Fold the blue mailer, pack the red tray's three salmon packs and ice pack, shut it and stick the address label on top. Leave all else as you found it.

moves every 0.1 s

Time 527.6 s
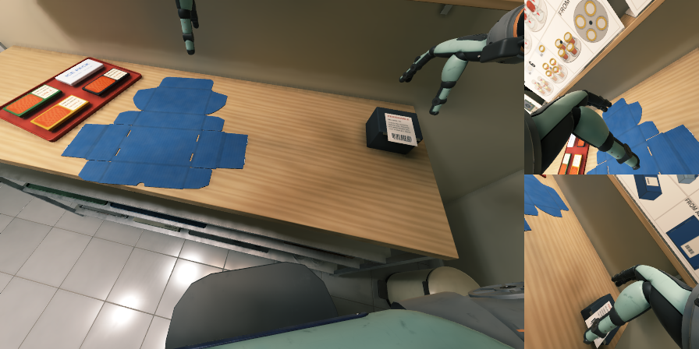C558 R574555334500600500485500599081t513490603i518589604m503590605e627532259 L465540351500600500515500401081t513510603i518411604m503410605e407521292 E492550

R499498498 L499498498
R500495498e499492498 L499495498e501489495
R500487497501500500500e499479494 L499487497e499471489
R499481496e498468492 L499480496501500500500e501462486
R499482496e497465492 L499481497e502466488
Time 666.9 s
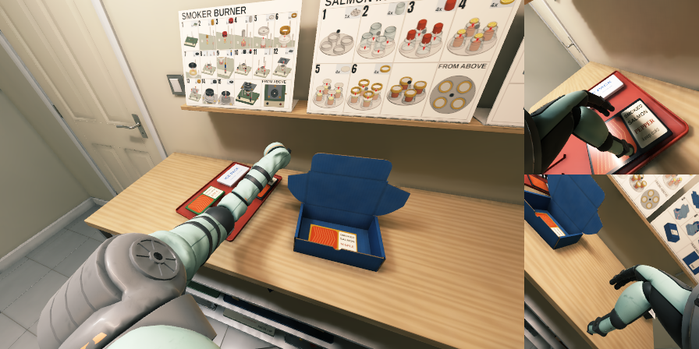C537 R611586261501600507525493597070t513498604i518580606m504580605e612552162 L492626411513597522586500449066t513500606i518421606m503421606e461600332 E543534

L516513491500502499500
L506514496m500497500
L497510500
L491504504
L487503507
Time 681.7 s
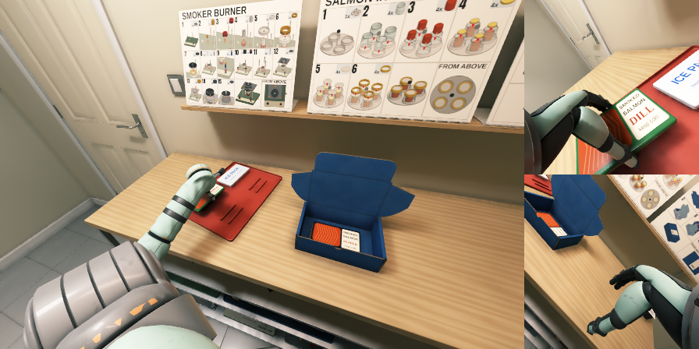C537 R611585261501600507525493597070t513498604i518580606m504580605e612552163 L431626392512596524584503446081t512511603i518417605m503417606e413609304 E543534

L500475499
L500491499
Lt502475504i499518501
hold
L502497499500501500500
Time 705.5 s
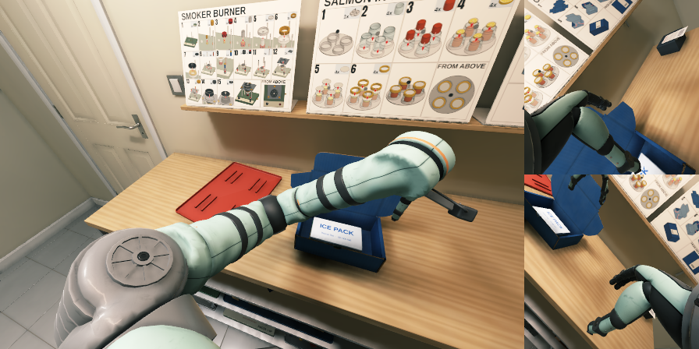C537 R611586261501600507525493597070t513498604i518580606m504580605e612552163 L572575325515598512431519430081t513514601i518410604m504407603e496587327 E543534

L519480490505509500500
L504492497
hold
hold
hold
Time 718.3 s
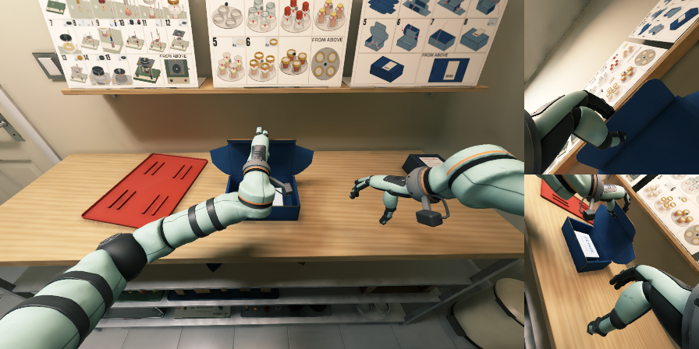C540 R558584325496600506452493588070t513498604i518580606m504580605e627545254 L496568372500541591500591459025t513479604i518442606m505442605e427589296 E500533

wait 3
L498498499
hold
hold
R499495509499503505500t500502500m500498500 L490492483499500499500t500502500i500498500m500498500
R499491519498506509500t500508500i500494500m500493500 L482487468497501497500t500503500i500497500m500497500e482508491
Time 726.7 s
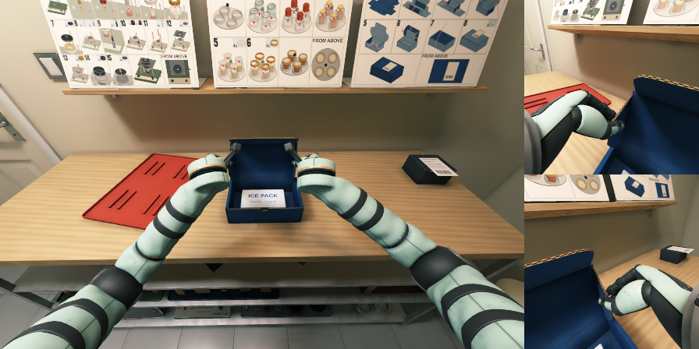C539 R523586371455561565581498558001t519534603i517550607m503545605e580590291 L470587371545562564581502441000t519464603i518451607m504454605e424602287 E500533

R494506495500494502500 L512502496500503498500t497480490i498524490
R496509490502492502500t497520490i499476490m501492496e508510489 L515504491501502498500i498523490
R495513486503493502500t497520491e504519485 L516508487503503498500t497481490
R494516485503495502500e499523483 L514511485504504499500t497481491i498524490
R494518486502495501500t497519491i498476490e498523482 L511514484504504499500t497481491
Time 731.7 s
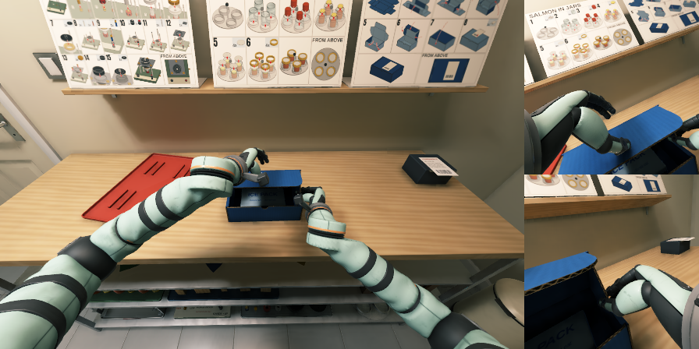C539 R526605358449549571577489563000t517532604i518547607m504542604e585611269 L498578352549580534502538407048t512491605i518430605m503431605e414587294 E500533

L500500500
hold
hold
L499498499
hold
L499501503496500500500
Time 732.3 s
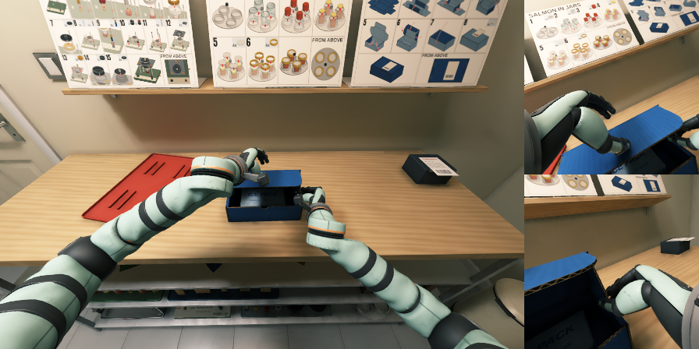C539 R526605358449549571577489563000t517532604i518547607m504542604e584611269 L498579353549581533502537407048t512491605i518430605m503431605e414587294 E500533

L498504511490499500500
R499500500 L497508513488499500500
L498513509491500500500
L498516507495500500500
L499518508
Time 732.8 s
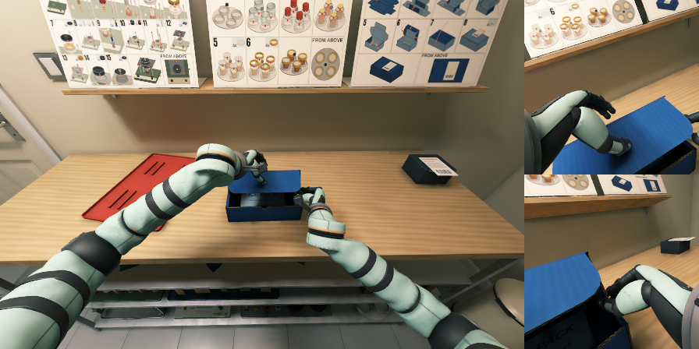C539 R526605358449549571577489563000t517532604i518547607m504542604e585611269 L497586358549585520503522402049t514492605i518430605m503431605e415585296 E500533

L499518511
L499515515
L499511514
Rt499508497i499492497m500501500 Lt498497500
Rt498505498i499493498m500502501 Lt497496500
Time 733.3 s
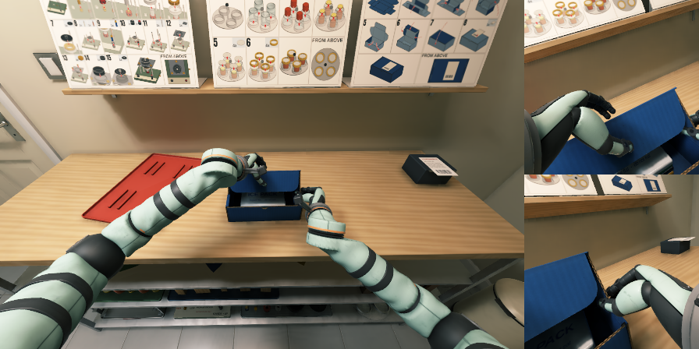C539 R526605358449549571577489563001t516531604i518546607m504542604e584611269 L497591364549585520503521402051t514494604i518430605m503431605e416587295 E500533

Lt497495500
Rt499508497 Lt497494500
R499495500t500506498i500496499m500499500 L499500501498500500500t497493499
R500487502t500501500i500499500 L499502502492500499500
R500483503t500499500i500501500m500500499 L499502502489500499500t497493500
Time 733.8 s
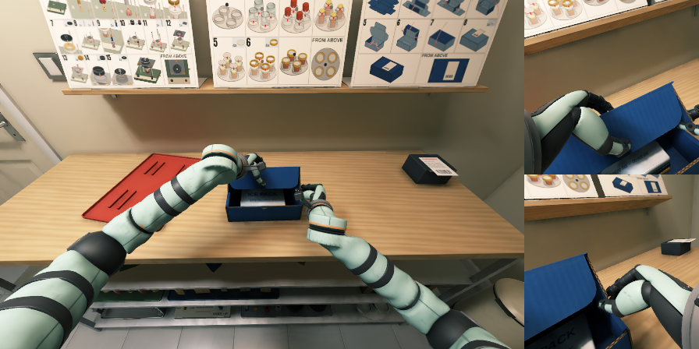C539 R526602359449550570577490563003t515530605i517547607m504543604e584610270 L497592364550586513503513401049t513491604i518430605m504429605e417586296 E500533

R500489501500500500500t500498500i500501500m500502500 Lt497494500
Rt501499500i500502500m500503500 Lt497495500m500502501
R499497499t501499499i500503500m500504500 Lm499503501
Rt500494499i500511499m500508500 L500501499t497496500m499504501
Rt499487499i500519497m500513501
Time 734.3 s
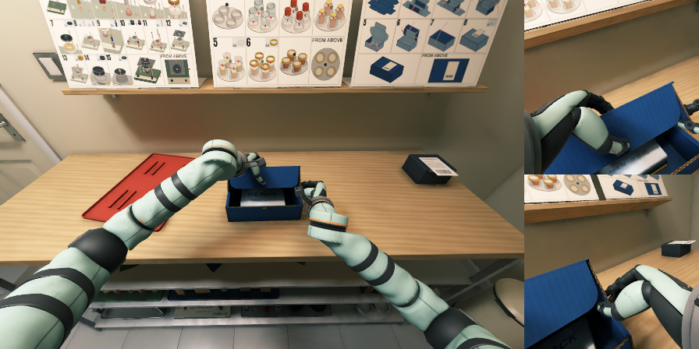C539 R526600359449550571577490563014t515524604i517552607m504550604e584610271 L497592364550586510503510401049t512491604i518430605m503428606e418585297 E500533

R499498496t498488500i500515497m500513501 L499503498501500501500m500505500
R500496486t498494500i500508499m500509501 L499506496506500501500
R501494478t499500500i500501500e503505490 L500509493510500500500
R501493475i500499501e503505489 L500511491511500500500m499505499
R507491479t499501500e506504489 L500511491512500500500
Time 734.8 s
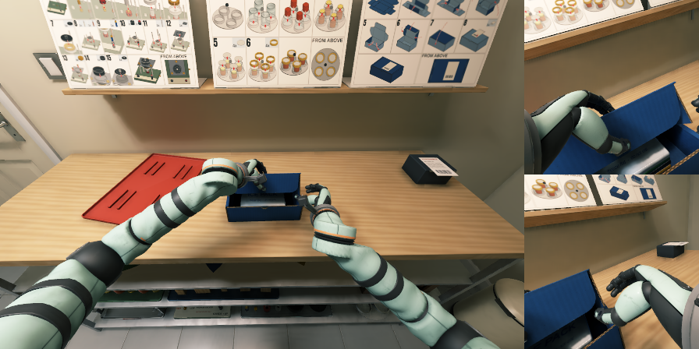C539 R527598350449549571577490563033t513517604i517563605m504561605e585612267 L497596362549584523503525403049t512491604i518430605m504429605e416590293 E500533

R521486489i500499500e516496492 L500511492512500500500t498496500
R532482498e525489494 L500512492512500501500
R536481504e528484496 L500512493512500501500m499506500
R537482509e528482497 L499512493512500500500m500507500
R537483513e527480499 L499512493511500500500
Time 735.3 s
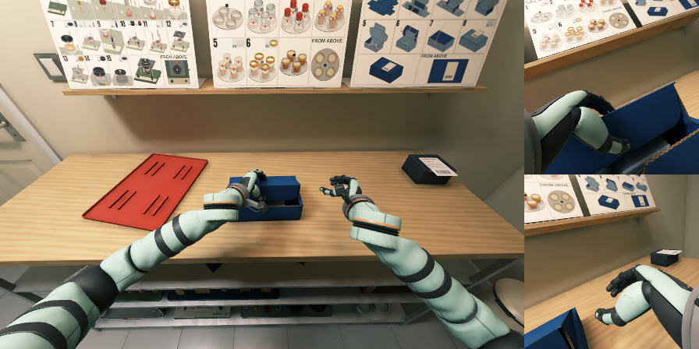C539 R543590351449550570577490563032t513517604i517562605m504561605e597606263 L497601359549577541503545411049t512491605i518430605m503428606e413599286 E500533

R530486512 L500511493508500500500t498499500i500498500m500505499
R515492506 L502507494500500500500
R504497501 L503503495493500500500t499501500i500496500m499503499e502496504
L504502495490500499500e503493507
L504502495489500499500t501502500i500496500m500503500
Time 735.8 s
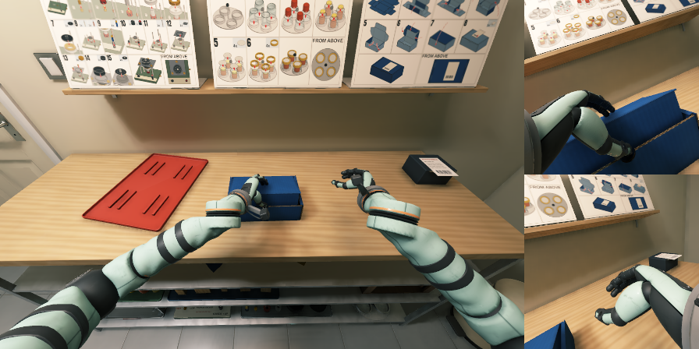C539 R551587354449550570577490563032t513517604i517562605m504561605e604602263 L498605356549579538503542409058t510496605i518426605m503424605e414601284 E500533

L503501495488501500500i500497500m500503500
L502500496486501500500t502503500i500495500m500502500
R499498499 L501500496485500499500t502504500m500501500
R499498499 L500501495485500499500t501505500i500497500m501500500
L500501496485500500500t501504500i500497500m501499501
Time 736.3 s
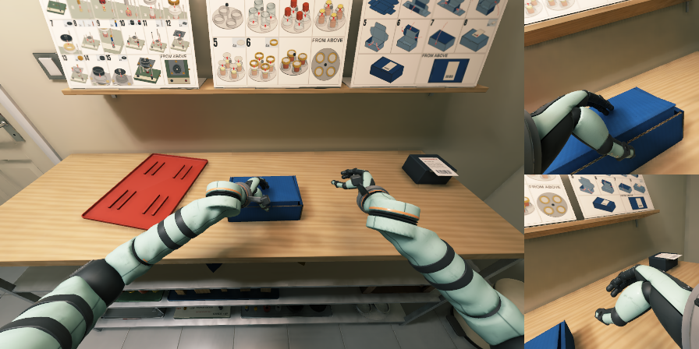C539 R551587354449550570577490563032t513517604i517562605m504561605e603602262 L499606354550585518503519402066t512500605i518421605m503421605e416598288 E500533

L500502497486500500500t500504500i500497500m500499501
L500504497488500500500t500504500i500497500m499498501
L500506497490500500500
Lt500501500m499500500
L500502499498500500500
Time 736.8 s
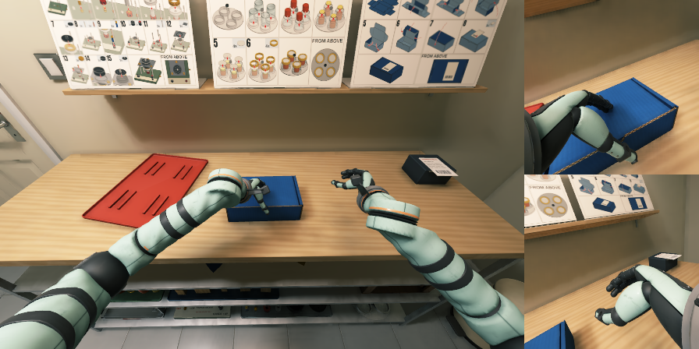C539 R551587354449550571577490563032t513517604i517562605m504561605e603602263 L499607352550587503503501400077t512505605i518417605m505415605e418595291 E500533

hold
Lm498503501
Lm497503501
hold
R499499500
R499499501 Lm497503501
hold
Lm497504501
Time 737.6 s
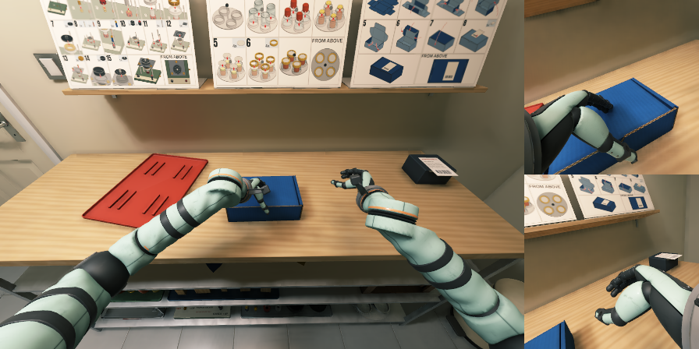C539 R551587354449550570577490563032t513517604i517562605m504561605e603602263 L499607353550587502503501400076t512505605i518417605m504415605e418595291 E500533

hold
L499502499
L493488498499501501500
L485471497500503504500m497505502
L475463497503506507500m500501500
L467465498506508510500m502498500
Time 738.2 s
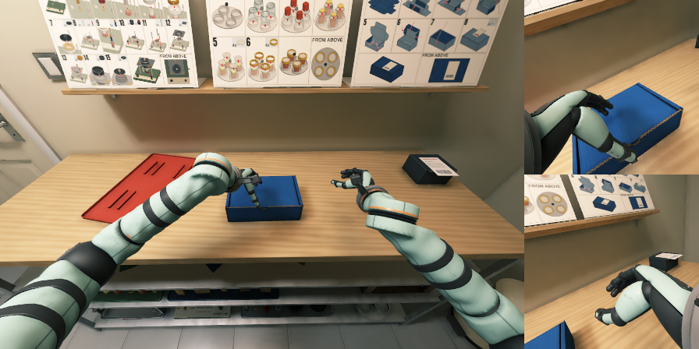C540 R551587354449550570577490563032t513517604i517562605m504561605e603602262 L491596351543590502496504400074t512505605i518417605m502419606e413589292 E500533

L462471499506509511500m502497499
L459476500506509511500
L457481501507509512500
L456484501506509512500
L456487501506509512500
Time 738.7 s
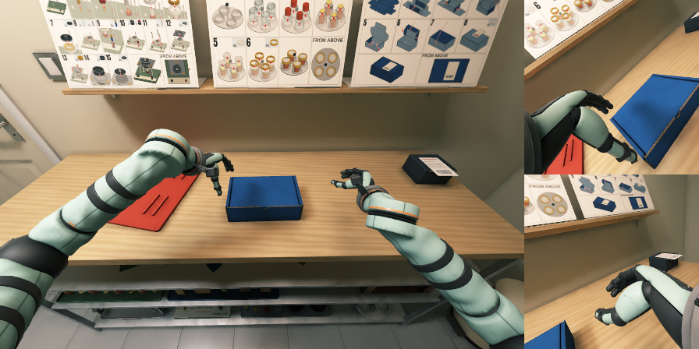C539 R551587354449550570577490563032t513517604i517562605m504561605e603602262 L467586352523597508477514404076t512505605i518417605m503416605e397578290 E500533

L455490501506509512500
L455494500506509512500
L457497499506508511500
L471498499504505508500
L489499499
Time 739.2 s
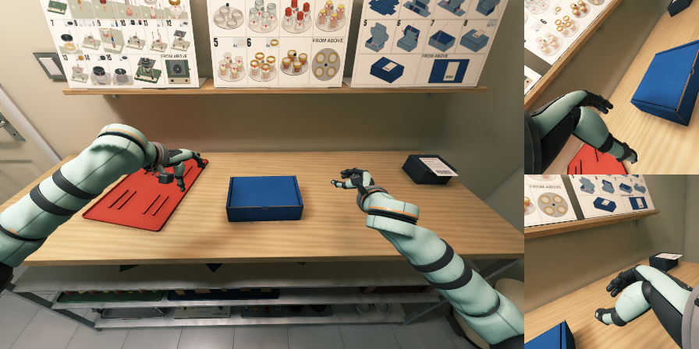C539 R551587354449550570577490563032t513517604i517562605m504561605e603602263 L447584353507599516462517409076t512505605i518417605m503416605e384574280 E500533

R501499499
L501499499500500500500
hold
hold
B499495504
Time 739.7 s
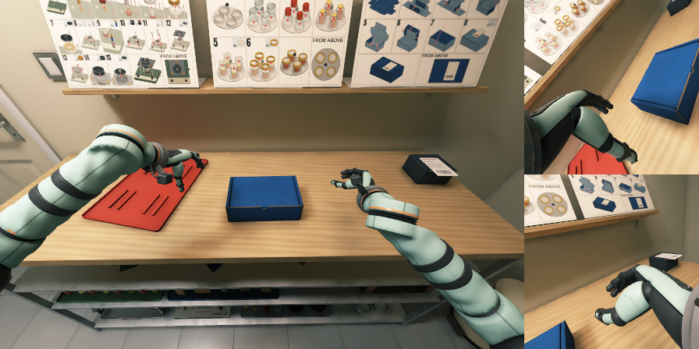C539 R551587354449550570577490563032t513517604i517562605m504561605e603602262 L447584353507599516462517409076t512505605i518417605m503416605e383574280 E500533

B499486512
B498475522
B497464531
B496454538
B496446545
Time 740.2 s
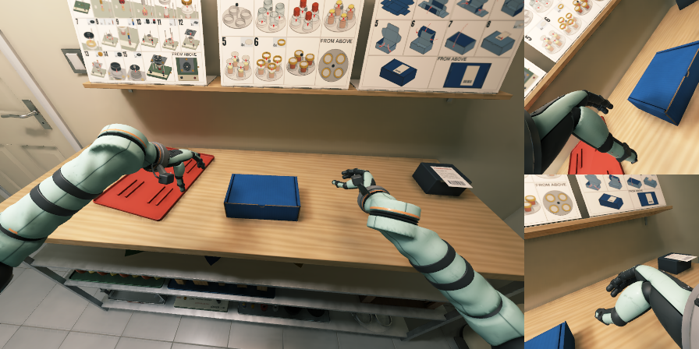C539 R552587354449550571577490563032t513517604i517562605m504561605e602602261 L447584353507599516462517409076t512505605i518417605m503416605e383574283 E500533

B496441549
B496437552
B496436554
B496437553
B496440550
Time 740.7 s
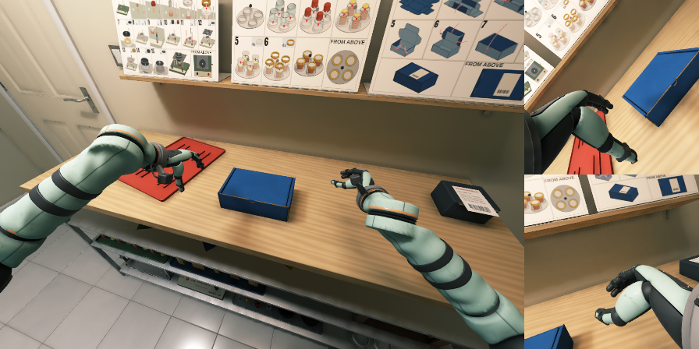C539 R551587354449550571577490563032t513517604i517562605m504561605e600602261 L446584353507599516462517409076t512505605i518417605m503416605e381574283 E500533

B496445546
B496453539
B497463531
B498473523
B499484514
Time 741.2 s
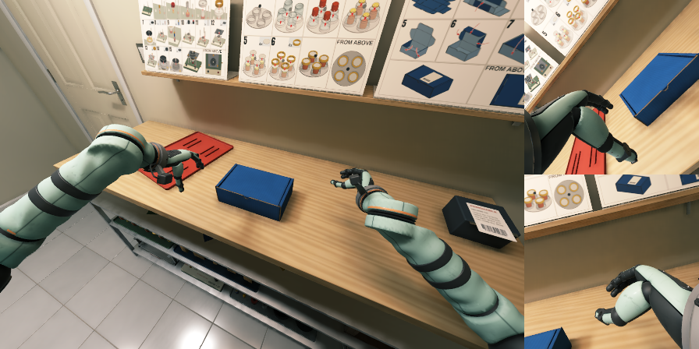C539 R550587354449549570577490563032t513517604i517562605m504561605e601602263 L446584353506599516462517409076t512505605i518417605m503416605e382574280 E500533

hold
hold
hold
hold
hold
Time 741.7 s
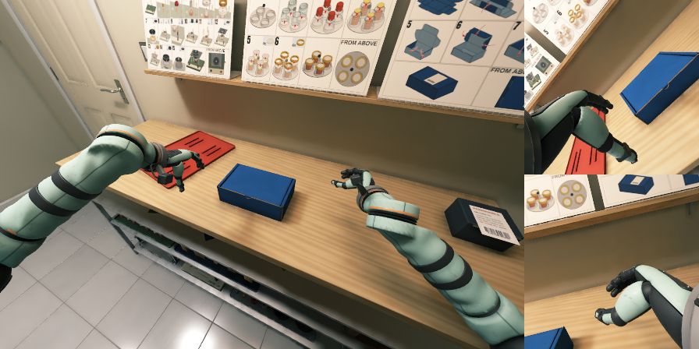C539 R551587354449550571577490563032t513517604i517562605m504561605e604602262 L447584353507599516462517409076t512505605i518417605m503416605e384574280 E500533

hold
hold
hold
hold
E486497
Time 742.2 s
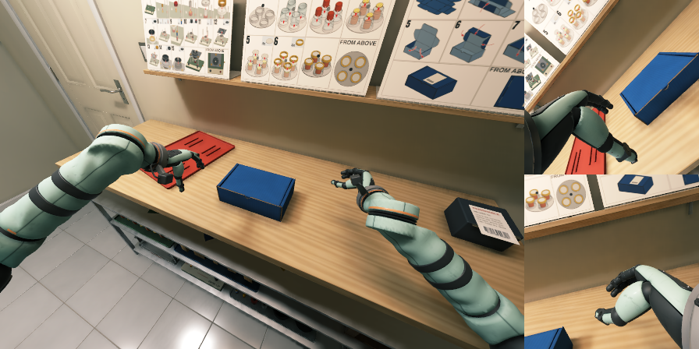C539 R551587354449550570577490563032t513517604i517562605m504561605e603602263 L446584353507599516462517409076t512505605i518417605m503416605e383574280 E500533

E458491
E425485
E404480
E402480
E422484
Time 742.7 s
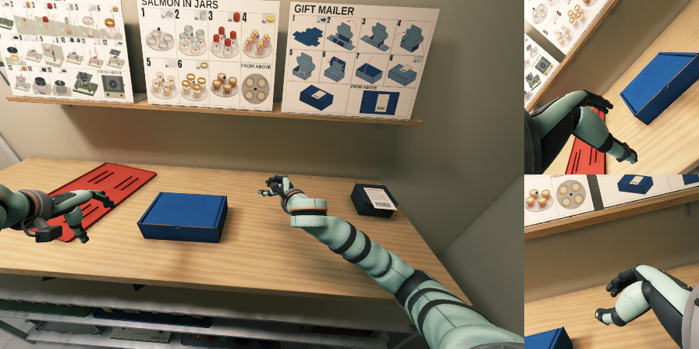C534 R496589365425550544545490589032t513517604i517562605m504561605e580604302 L401586321500599517502517401076t512505605i518417605m503416605e372576229 E476528

hold
hold
hold
hold
hold
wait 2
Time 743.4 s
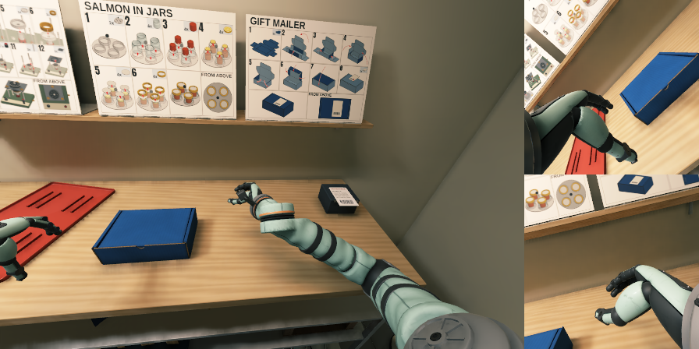C532 R481590364421550535535490593032t513517604i517562605m504561605e572605311 L391587310498599517513517402076t512505605i518417605m503416605e373577215 E470527

R522498498504501494500t500503500i501497500m500498500
R543497496508502488500i500499500m500499500
R551497496509503487500t500501500i500499500m500498500e545481487
R551499497509503486500t500501500e547476485
R550500497509503486500t500505499i500497499m500498499e545474481
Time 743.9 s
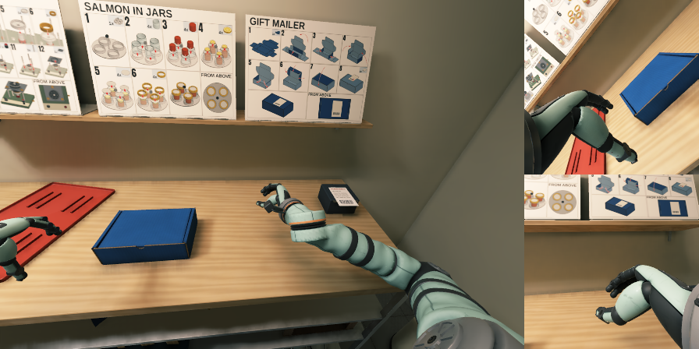C532 R501590363433559545534471589028t513519604i517560605m504559605e591597305 L391587310498599517513517402076t512505605i518417605m503416605e373577215 E470527

R549501497509503486500t500500501i500501500m499500500e543473477
R549502498510503486500t500503500i500498500m500498500e540471473
R549503498510503486500t500499501i500500501m500500501e537470471
R549504498509503486500t500499500e532471469
R549505498509503486500m500501500e526475467
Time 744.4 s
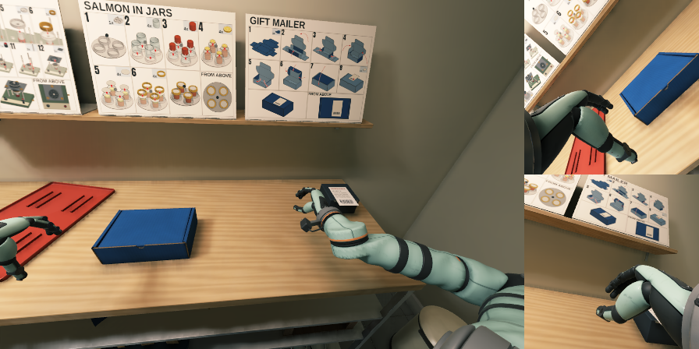C532 R529592362451565559528448581025t513521605i517559605m504558606e613580289 L391587310498599517513517402076t512505605i518417605m503416605e373577215 E470527

R549506499510503485500e522478466
R549507500510503486500e517484466
R549508501510504486500e513492466
R548510502510504486500e509497469
R548511503509503486500e507498471
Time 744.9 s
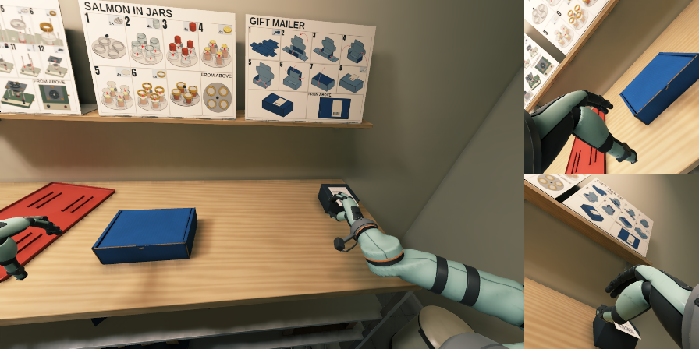C532 R559597364474562574513427567027t512520605i517559605m504559605e622572271 L391587310498599517513517402076t512505605i518417605m503416605e373577215 E470527

R547512504509503486500e504502475
R546514505510503486500e501509478
R545515509509503487500e498515484
R539518516507503489500e495519496
R531519521506502492500e494518507
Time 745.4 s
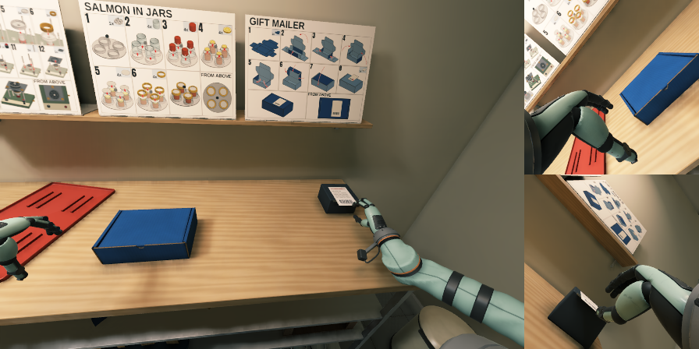C532 R583607371492554584497416554027t512520605i517559605m504559605e622577261 L391587310498599517513517402076t512505605i518417605m503416605e373577215 E470527

R518512514503501496500
hold
R500498498
hold
hold
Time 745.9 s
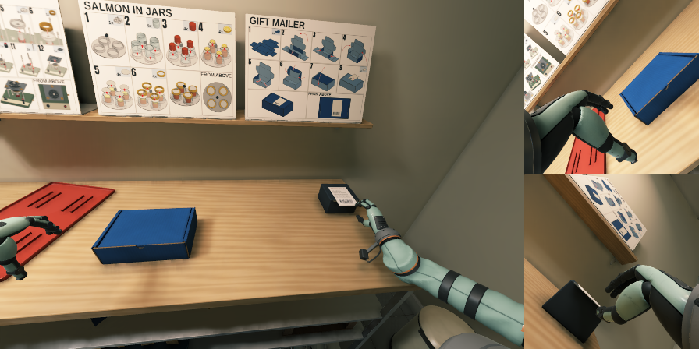C532 R586609374493553584496415553027t512520605i517559605m504559605e621580262 L391587310498599517513517402076t512505605i518417605m503416605e373577215 E470527

Re502490507
Re505477514
Re504474518
Re502479516
hold
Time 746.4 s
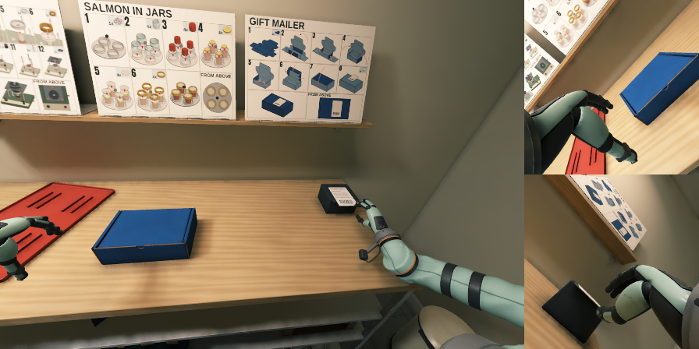C532 R586609374493553584496415553027t512520605i517559605m504559605e623570268 L391587310498599517513517402076t512505605i518417605m503416605e373577215 E470527

R500498499
hold
hold
R498502510
R496505521
R496505522e493510519
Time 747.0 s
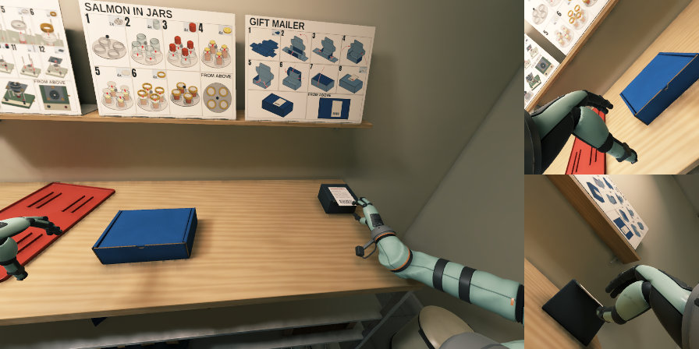C532 R585611379493553585496415553027t512520605i517559605m504559605e621572273 L391587310498599517513517402076t512505605i518417605m503416605e373577215 E470527

R497503519e493507518
R498501516e494505515
R499500512e495505511
R500499506e497503507
Re499501502
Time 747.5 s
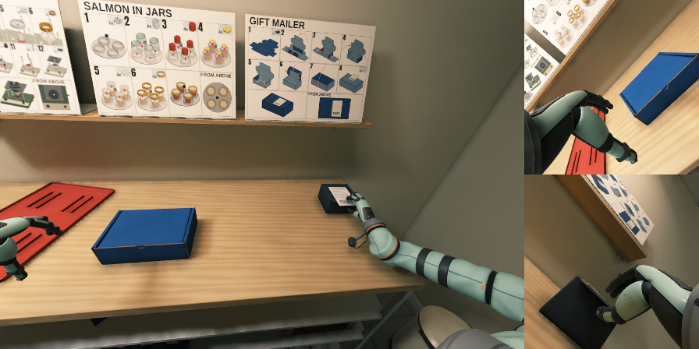C532 R584612387493553584496415553027t512520605i517559605m504559605e619575279 L391587310498599517513517402076t512505605i518417605m503416605e373577215 E470527

hold
Rt500503500i500497500m500497500
Rt500505500i500495500m500495500
Rt500505500i500494500m500495500
Rt500505500i500494500m500495500
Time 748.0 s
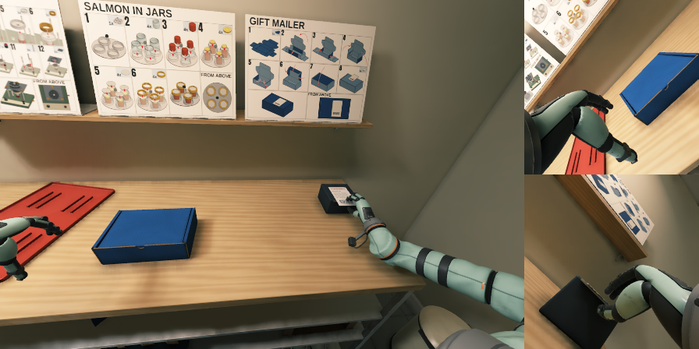C532 R584612387493553584496415553018t513524605i517555606m504555605e619575279 L391587310498599517513517402076t512505605i518417605m503416605e373577215 E470527

Rt500504500i500494500m500495500
Rt500504500i500494500m500495500
Rt500504500i500494500m500495500
Rt500505500i500494500m500495500
Rt500505500i500494500m500495500
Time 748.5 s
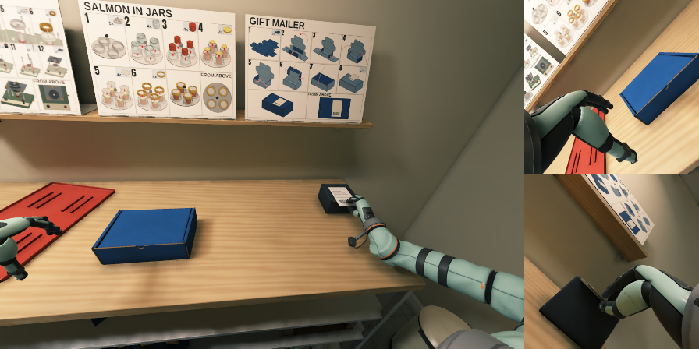C532 R584612387493553584496415553004t513530605i517546606m504547606e619575279 L391587310498599517513517402076t512505605i518417605m503416605e373577215 E470527

Rt500505500m500495500
Rt500506500i500498499
Rt500506498i500495499m500499499
Rt501510496i500494498m500498498
Rt501513494i499492497m500496497
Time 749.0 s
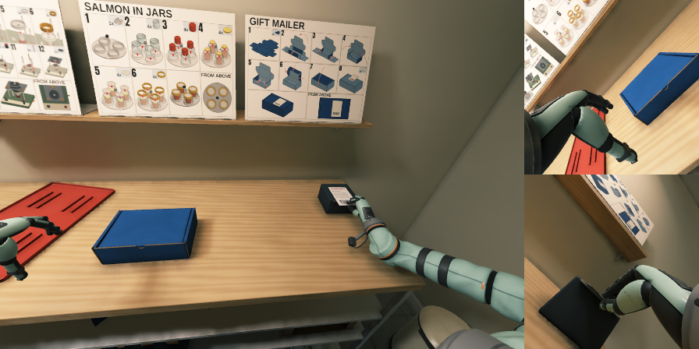C532 R584612387493553584496415553000t513531605i518544606m504545606e619575279 L391587310498599517513517402076t512505605i518417605m503416605e373577215 E470527

Ri499491497
Rt501511496
hold
hold
R500493498
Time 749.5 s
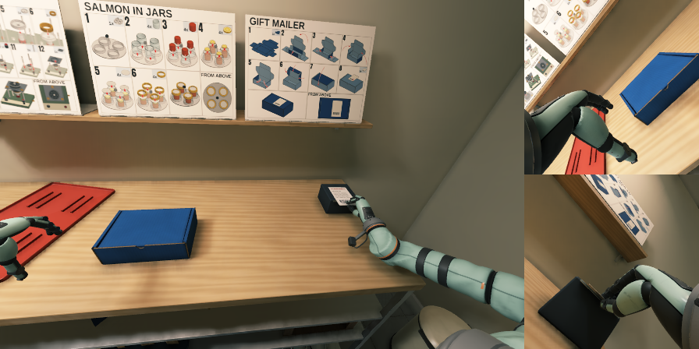C532 R584612387493553585496415553000t513532604i518543606m503544605e619575279 L391587310498599517513517402076t512505605i518417605m503416605e373577215 E470527

R500486498500500500500
R500479497e504485499
R500473495e505478499
R499468494e505476498
R500466495e505476496
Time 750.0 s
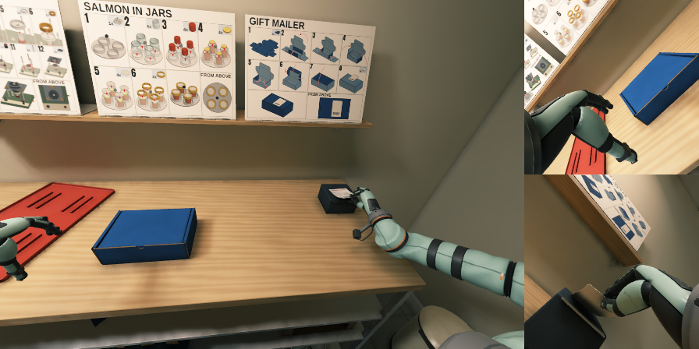C532 R584601386493553584496415553000t513533604i518541605m503543605e621566278 L391587310498599517513517402076t512505605i518417605m503416605e373577215 E470527

R500463494e504475494 Le500501500
R499464494e504481491 Le500500500
R499476496e502493494
Re501501497
R501497499
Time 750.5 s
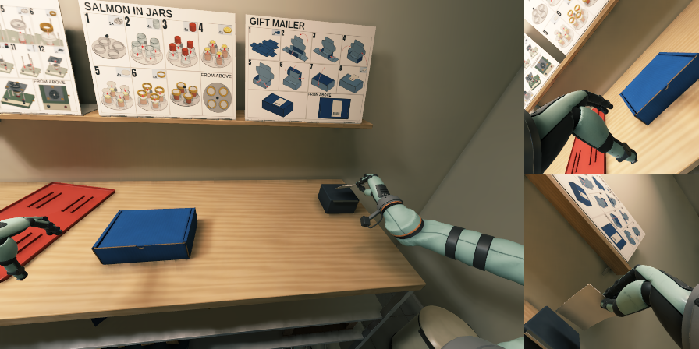C532 R584587384493553584496415553000t512533604i518541605m503543605e623558275 L391587310498599517513517402076t512505605i518417605m503416605e373577215 E470527

hold
R496498497
R477496491e498496507
R458495486e496495514
R449495484e494499519
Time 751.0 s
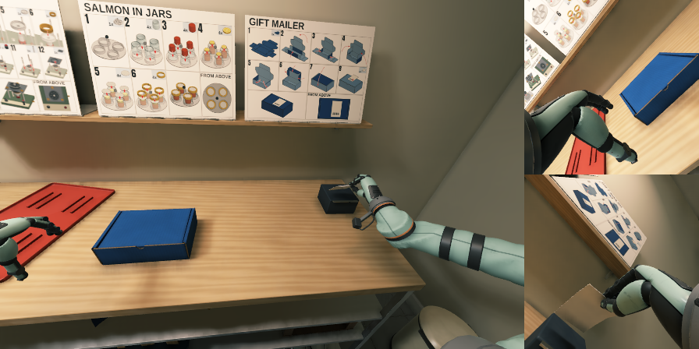C532 R575587381493553585496415553000t512533604i518541605m503543605e622557277 L391587310498599517513517402076t512505605i518417605m503416605e373577215 E470527

R447494483e492501523
R447495483499499500500e490503527
R448496484e487509529 Le500500500
R449496484e483522530
R449496484e480534529
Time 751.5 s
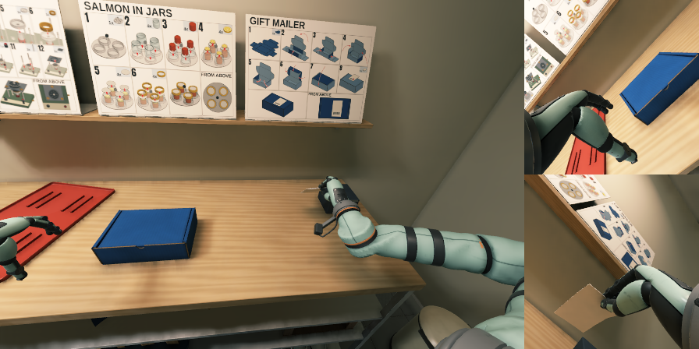C532 R546585372494553584496415553000t512533604i518541605m503543605e616563292 L391587310498599517513517402076t512505605i518417605m503416605e373576215 E470527

R448496485e475545528
R447496485e467551527
R447498485499498500500e459551526
R447498485e453547524
R447498486e446542522
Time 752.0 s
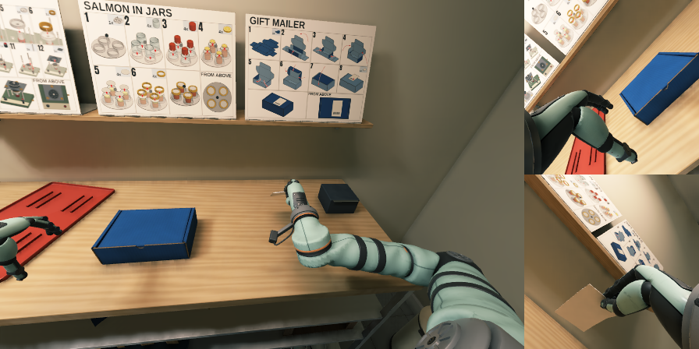C532 R520584365493554584495416554000t512533604i518541605m503543605e595590306 L391587310498599517513517402076t512505605i518417605m503416605e373577215 E470527

R447498486t502510496e443536518
R447499486e441530514
R447499486e441523511
R448499486499498500500e442517508
R448500486e444512505
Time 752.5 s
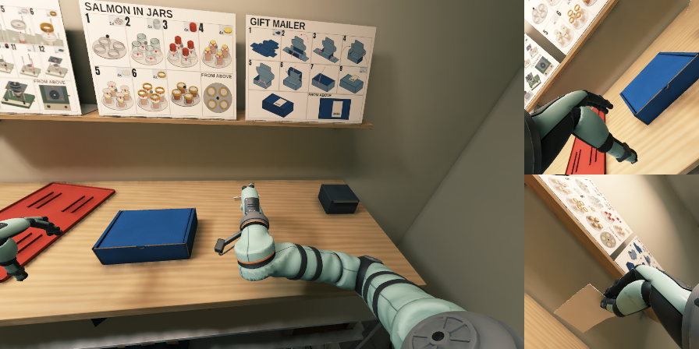C532 R488584357492554584494416554000t513533604i518541605m503543605e563606313 L391587310498599517513517402076t512505605i518417605m503416605e373577215 E470527

R448501486e445508501
R448500487500499501500e447504498
R449501487e449500497
R449501487e451497495
R449502488499499500500e452494493
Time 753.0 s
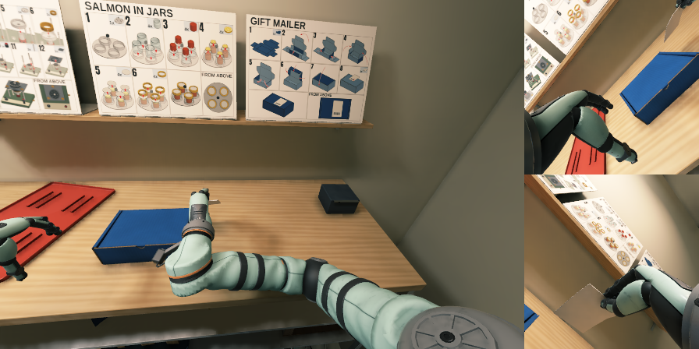C532 R458585350492554583494416554000t513533604i518541605m503543605e532608312 L391587310498599517513517402076t512505605i518417605m503416605e373577215 E470527

R449502489
R449503489499498501500
R450503490
R457503491e464484489
R465502493e471484491
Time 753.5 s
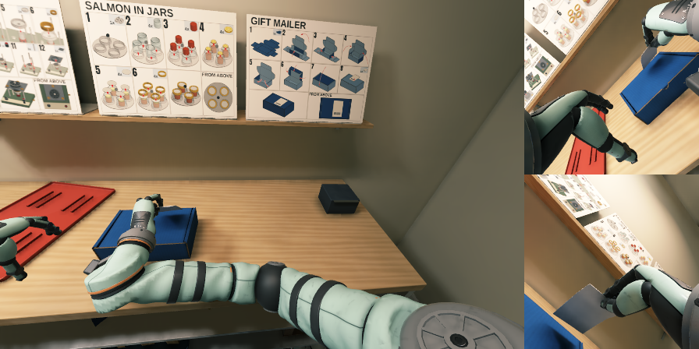C532 R430587344491555583494416555000t513533604i518541605m503543605e508601304 L391587310498599517513517402076t512505605i518417605m503416605e374576215 E470527

R472502495e476485492
R477502496499499500500e480485494
R488500498e489490498
R498499500
hold
